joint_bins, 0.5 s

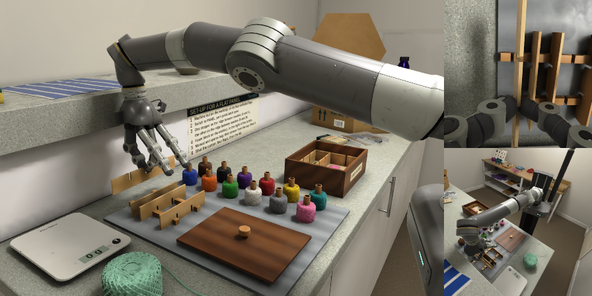R joints -1 69 -46 38 7 109 136, 772 -156 118, -10 2 -100, -96 27 10, 0, tips 0 -12 176, 30 118 163, 0 10 178, -30 118 163. Torso joints 804. Base. Camera 285 567 442, 33 -89 -31, -94 -35 -1

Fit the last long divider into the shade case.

127 118 126 136 123 133 121 0 128 129 127 128 119 134 128 128 128 128 118 135 128 128 128 128
